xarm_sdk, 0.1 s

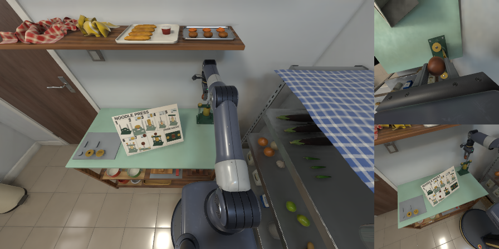R 732 28 266, 0 1 -100, 100 3 0, 41. Base. Head 0 52. Camera 18 153 849, 62 0 -79, 0 -100 0
arm.set_servo_cartesian([731.8, 28.2, 266.4, 179.9, -0.6, 91.8])
arm.set_gripper_position(315)
base.move(0.0, 0.0, 0.0)
head.move(0.1, 51.7)

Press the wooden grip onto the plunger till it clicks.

arm.set_servo_cartesian([735.7, 5.6, 259.4, 179.5, 0.0, 91.8])
arm.set_gripper_position(241)
base.move(0.0, -0.2, 0.0)
